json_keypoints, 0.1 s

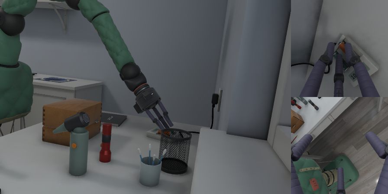R 469 -68 303, 21 77 -60, 97 -25 3, 102. L 42 871 51, 20 69 -70, 73 -58 -36, 24. Camera 868 993 289, -96 -24 -17, -26 96 9
{"right": {"points": [442.7, -160.1, 375.3, 409.5, -52.9, 301.0, 527.6, -83.2, 304.4]}, "left": {"points": [18.7, 788.9, 135.5, 58.2, 858.6, 43.5, 26.1, 883.9, 59.4]}}

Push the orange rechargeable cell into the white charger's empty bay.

{"right": {"points": [442.5, -160.1, 375.2, 409.3, -52.8, 301.0, 527.4, -83.1, 304.6]}, "left": {"points": [19.0, 789.5, 136.4, 49.7, 865.9, 48.5, 35.0, 877.5, 55.7]}}
